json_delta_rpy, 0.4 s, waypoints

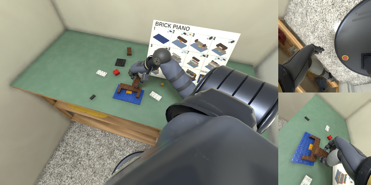R 412 -330 883, -1 0 -100, 95 30 -1, 14, tips 15 27 124, 15 67 125, 6 45 63, -10 42 56, -22 42 51. L 32 270 460, -72 -21 -66, -53 -44 72, 96, tips 15 12 123, 21 -106 124, 4 -106 125, -13 -107 122, -28 -104 102. Base. Head -43 58. Camera 100 -48 1435, 39 -36 -85, -69 -73 0

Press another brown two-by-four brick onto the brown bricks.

{"right": {"position": {"x": 48.3, "y": 62.5, "z": -6.0}, "rotation": {"roll": 0.4, "pitch": -0.4, "yaw": 10.8}, "grip": 0.00, "thumb": {"thumb_x": 5.1, "thumb_y": 37.3, "thumb_z": -16.6}, "index": {"index_x": 6.8, "index_y": -37.8, "index_z": -18.6}, "middle": {"middle_x": 0.0, "middle_y": 0.0, "middle_z": -0.1}, "ring": {"ring_x": -0.2, "ring_y": 0.2, "ring_z": -0.1}, "little": {"little_x": 0.4, "little_y": 0.0, "little_z": -0.2}}, "left": {"position": {"x": 0.0, "y": 0.1, "z": -0.1}}}
